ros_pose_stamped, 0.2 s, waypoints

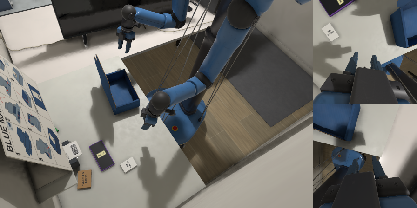R 384 -208 943, 18 11 -98, 51 -86 0, 42. L 463 287 943, 18 -11 -98, -52 -85 0, 41. Base. Camera 703 676 1877, -31 -43 -85, -90 43 11
right_pose: {position: {x: 0.3840, y: -0.2083, z: 0.9433}, orientation: {x: -0.959, y: -0.262, z: -0.103, w: 0.027}}
right_gripper: {position: 0.0424}
left_pose: {position: {x: 0.4628, y: 0.2875, z: 0.9425}, orientation: {x: 0.957, y: -0.269, z: 0.101, w: 0.029}}
left_gripper: {position: 0.0405}
base: {forward: 0.0000, left: 0.0000, turn_left: 0.000}

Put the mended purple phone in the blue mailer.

right_pose: {position: {x: 0.3841, y: -0.2082, z: 0.9432}, orientation: {x: -0.959, y: -0.262, z: -0.103, w: 0.027}}
left_pose: {position: {x: 0.4629, y: 0.2875, z: 0.9426}, orientation: {x: 0.957, y: -0.269, z: 0.101, w: 0.029}}
base: {forward: 0.0121, left: 0.0101, turn_left: -0.030}
